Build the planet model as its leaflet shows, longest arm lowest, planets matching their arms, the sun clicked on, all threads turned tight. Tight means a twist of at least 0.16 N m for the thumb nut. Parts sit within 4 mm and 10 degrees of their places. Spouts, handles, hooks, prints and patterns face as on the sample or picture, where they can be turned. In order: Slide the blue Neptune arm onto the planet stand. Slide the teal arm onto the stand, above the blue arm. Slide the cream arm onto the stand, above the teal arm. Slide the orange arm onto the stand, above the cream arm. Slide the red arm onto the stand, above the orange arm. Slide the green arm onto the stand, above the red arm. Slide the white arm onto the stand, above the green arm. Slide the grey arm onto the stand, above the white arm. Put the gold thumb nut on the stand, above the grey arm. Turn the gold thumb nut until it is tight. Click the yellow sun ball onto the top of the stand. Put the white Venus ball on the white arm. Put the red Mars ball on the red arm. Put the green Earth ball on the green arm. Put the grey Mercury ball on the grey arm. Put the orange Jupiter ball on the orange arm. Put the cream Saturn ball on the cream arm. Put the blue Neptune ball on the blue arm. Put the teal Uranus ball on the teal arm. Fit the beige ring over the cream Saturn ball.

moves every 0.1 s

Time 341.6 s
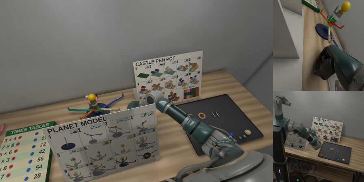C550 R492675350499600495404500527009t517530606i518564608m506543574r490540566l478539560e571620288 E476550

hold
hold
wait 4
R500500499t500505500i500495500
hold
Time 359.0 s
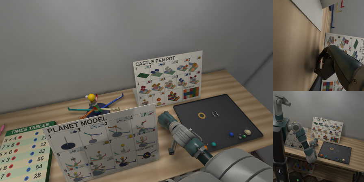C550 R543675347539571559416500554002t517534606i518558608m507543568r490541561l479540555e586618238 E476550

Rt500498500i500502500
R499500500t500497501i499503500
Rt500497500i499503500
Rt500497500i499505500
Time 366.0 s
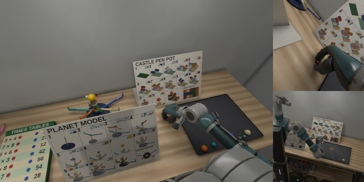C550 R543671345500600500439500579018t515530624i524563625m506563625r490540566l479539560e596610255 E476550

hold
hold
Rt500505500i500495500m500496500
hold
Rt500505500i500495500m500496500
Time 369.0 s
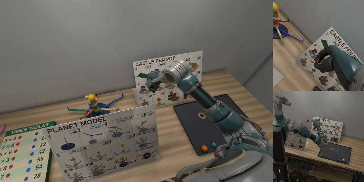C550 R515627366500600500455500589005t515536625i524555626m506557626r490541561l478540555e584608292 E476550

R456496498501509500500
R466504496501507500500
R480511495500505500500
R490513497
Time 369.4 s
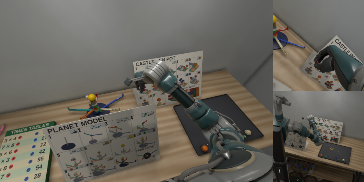C550 R501627365500600500465500594005t515536625i524556626m506557626r490541561l478540555e572613298 E476550

R497510498
hold
hold
hold
Re508493503
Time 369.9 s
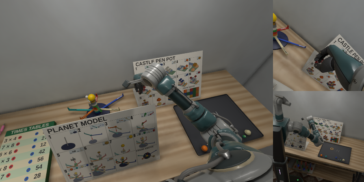C550 R501630365500600500465500594005t515536625i524556626m506557626r490541561l478540555e571614297 E476550

Re518479510
Re526468516
Re526463517
R500500498e523463516
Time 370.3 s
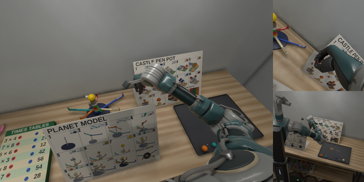C550 R500630365501600500465500594005t515536625i524555626m506557626r490541561l478540555e579604302 E476550

Re519463515
R500500498e516464514
Re513466512
R501499499e510468511
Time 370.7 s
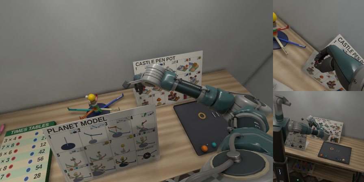C550 R500630365500600500465500594005t515536625i524555626m506557626r490541561l478540555e585590308 E476550

Re508469510
Re505471510
Re504472509
R500500498500501500500e503474508
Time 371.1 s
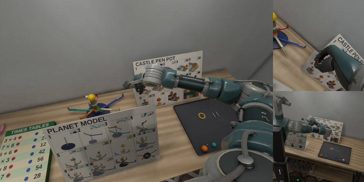C550 R500630365500600500465500594005t515536625i524555626m506557626r490541561l478540555e588579312 E476550

Re503475507
Re501476507
Re500476507
R500499499e499478506
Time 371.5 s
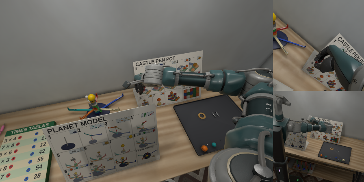C550 R500630365500600500466500594005t515536625i524555626m506557626r490541561l478540555e588569315 E476550

Re498478506
Re497478506
Re496478506
Re497479505
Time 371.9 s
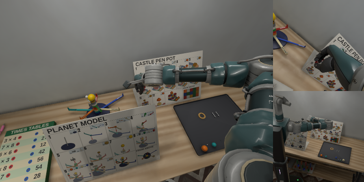C550 R501630365500600501466500594005t515536625i524555626m506557626r490541561l478540555e587560318 E476550

hold
hold
hold
R500500499
hold
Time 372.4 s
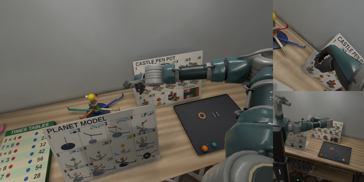C550 R501630365500600500466500594005t515536625i524555626m506557626r490541561l478540555e586557319 E476550

hold
R495499499500502500500
R489500500500505500500t499505498
R478501502500509500500
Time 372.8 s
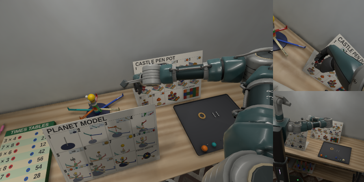C550 R498630365500600500470500595005t515536625i524555626m506557626r490541561l478540555e584557320 E476550

R469502504500514500500e464503523
R461502506500517500500e452503527
R457501507501519499500
R456502507501520499500
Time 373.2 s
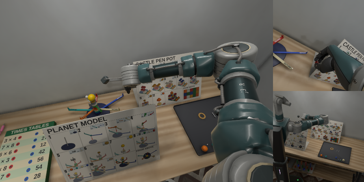C550 R483631368500600500493500600005t514536624i524555626m506557626r490541561l478540555e567559330 E476550

R456502506501520500500
R456503506501520500500
R455503506501520500500e438509510
R455504506501520499500e436507506
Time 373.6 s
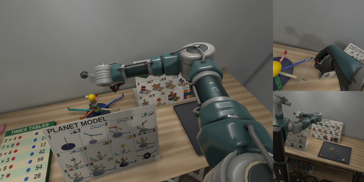C550 R465633371500600500521500598005t514536624i524555626m506557626r490541561l478540555e544563336 E476550

R455504507501520500500
R455504507501520500500
R456505506501520500500
R458506505501519500500
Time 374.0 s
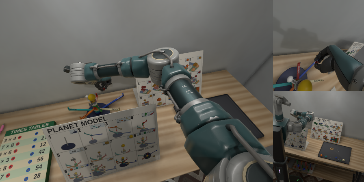C550 R448634374500600500547500588005t514536624i524555626m506557626r490541561l478540555e519567334 E476550

R461508505501517500500
R470508505501513500500
R481510502500508500500
R492508501501504500500
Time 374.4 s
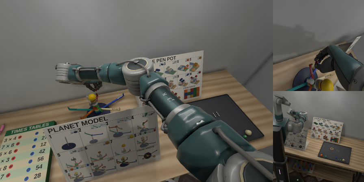C550 R438638375500600499561500580005t514536624i524555626m506557626r490541561l478540555e500571328 E476550

hold
Rt501505499
R501499499500500500500
hold
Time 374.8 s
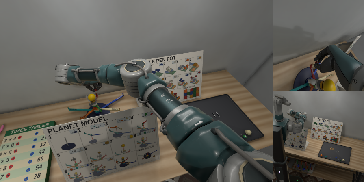C550 R437639376500600500561500579005t515536625i524555626m506557626r490541561l478540555e499572327 E476550

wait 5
R500499498
hold
hold
R500500498
R498502497502500501500
R497505495503500502500
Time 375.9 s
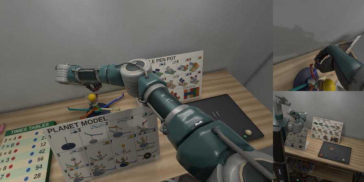C550 R437639375500600501561499579005t515536625i524555626m506557626r490541561l478540555e499572327 E476550

R497507495
R499507497501500501500
R499506499
R500505499e496500498
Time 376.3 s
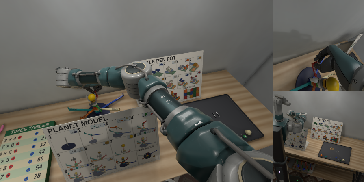C550 R436642375498600503561499579005t515536625i524555626m506557626r490541561l478540555e499574327 E476550

hold
hold
hold
Rt501507498i499497499m500496498
Rt501512496i499494498m500494497r499500499
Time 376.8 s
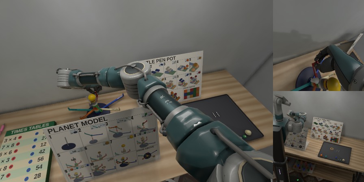C550 R436643375498600503561499579005t515536625i524555626m506557625r490541561l478540555e499574326 E476550

R499502498t502517494i498492497m500492496r499501498l500500498
R499504498m500492496r500500497l500501498
R500506498r500501497l501501498
R500507498t501515495m500492496l501501498
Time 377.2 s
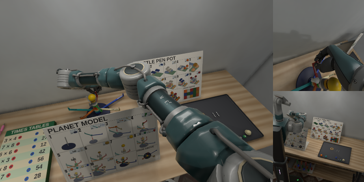C550 R436644375498600503561499579003t516537624i524554626m506556625r490542558l478541553e498574326 E476550

R500508498r500501498
R500509498
R500508498
hold
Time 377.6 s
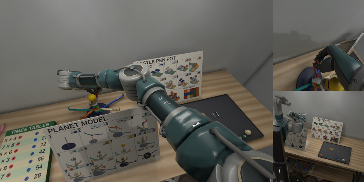C550 R436645375498600503561499579003t516537624i524554626m506556624r490542557l479542551e497575326 E476550

hold
R500503498t500508498i499496499m500496499
R500501498t501500500i500500501m500499500
R500500498t500499500i500501500m500501500
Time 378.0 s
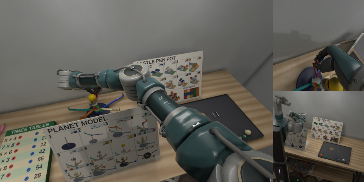C550 R436645375498600503561499579005t516536625i524555626m506557625r490542557l479542551e497575326 E476550

R500501498t500499500i500502500m500502500
Rt500498500i500502499m500502500
Rt500497500i500503500m500503500
Ri499503499m500503499
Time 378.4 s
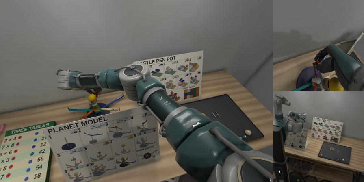C550 R436645375498600503561499579010t516534625i524558626m506560625r490542557l479542551e498575326 E476550

hold
R500498499t500498499i500504499m500503500r500499502l500499501
R500496499t499499500i500503500m500501501
R500490498m500500501r500498506l500498505
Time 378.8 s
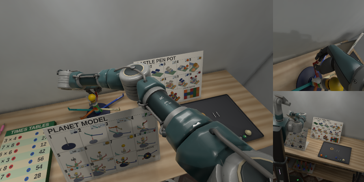C550 R436645375498600503561499579016t516531624i523562625m506563624r490541558l478541552e498575326 E476550

R500482498r500499505l500499504
R504474498
R510469497500499500500r500500502l500500502
R522469494500497500500r500500502e531481516
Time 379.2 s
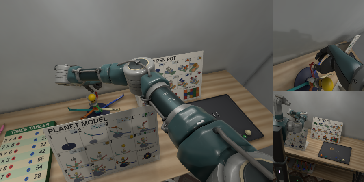C550 R438636374498600503561499579016t515531625i523563625m506562625r490540563l478540556e502570329 E476550

R535470490500495500500r500500502l500500502
R546473488499493500500r500500502
R551477488499491499500
R553480489499489499500l501500501
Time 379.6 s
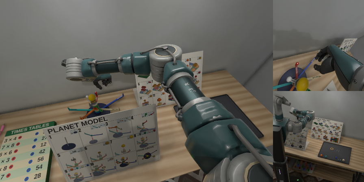C550 R454625371498600503553499585016t515531625i523563625m506562625r490540565l478540558e523564336 E476550

R553483490499488499500e563484504
R553485491499486499500
R553486492499484499500l500499501
R553487494499482499500
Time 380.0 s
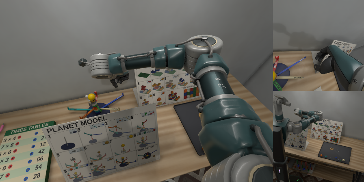C550 R475618367498600502536498593016t515531625i523563625m506562625r490540566l479539559e549557335 E476550

R550488495498481500500
R546490497499481499500e562489477
R542492499499481499500
R539494500499481499500
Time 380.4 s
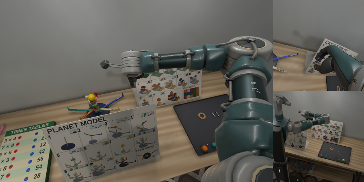C550 R494615367499600501510499599016t515531625i523563625m506562625r490540566l479539560e573554327 E476550

R536495501499481500500
R533496502500481500500
R529498503500482500500
R523502502500485499500
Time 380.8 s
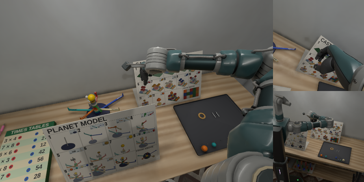C550 R508614368499600500484500599016t515531625i523563625m506562625r490540566l479539560e590554315 E476550

R514505501500490499500
R507507499500495500500
R502504499500498500500
hold
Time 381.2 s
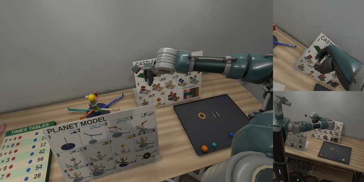C550 R512616369500600500475500597016t515531625i523563625m506562625r490540566l479539560e594554311 E476550

hold
B500500499
B497497491
B491492477
